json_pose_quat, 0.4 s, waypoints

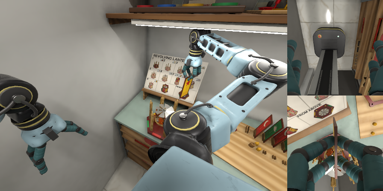R 130 -698 1147, -6 -6 -100, -91 41 3, 0, tips 19 -6 130, 19 7 130, -19 7 130, -19 -6 130. L 400 -82 1115, 0 0 -100, 0 -100 0, 112, tips 19 66 131, 19 -66 131, -19 -66 131, -19 66 131. Base. Head -60 39. Camera 91 -80 1458, 39 -67 -63, -86 -50 0
{"right": {"position": [0.130, -0.698, 1.147], "rotation": [0.040, 0.541, -0.840, 0.010], "gripper": 0.000, "thumb": [0.019, -0.006, 0.130], "index": [0.019, 0.007, 0.130], "middle": [-0.019, 0.007, 0.130], "ring": [-0.019, -0.006, 0.130]}, "left": {"position": [0.400, -0.082, 1.115], "rotation": [0.002, -1.000, 0.000, -0.001], "gripper": 0.112, "thumb": [0.019, 0.066, 0.131], "index": [0.019, -0.066, 0.131], "middle": [-0.019, -0.066, 0.131], "ring": [-0.019, 0.066, 0.131]}, "base": [0.000, 0.000, 0.000], "head": [-1.044, 0.684]}

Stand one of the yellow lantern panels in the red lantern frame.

{"right": {"position": [0.152, -0.691, 1.149], "rotation": [0.043, 0.510, -0.859, 0.008], "thumb": [0.019, 0.017, 0.116], "index": [0.019, -0.027, 0.102], "middle": [-0.019, -0.029, 0.103], "ring": [-0.019, 0.028, 0.104]}, "left": {"position": [0.403, -0.080, 1.114], "rotation": [0.001, -1.000, 0.000, 0.001]}, "head": [-1.041, 0.685]}
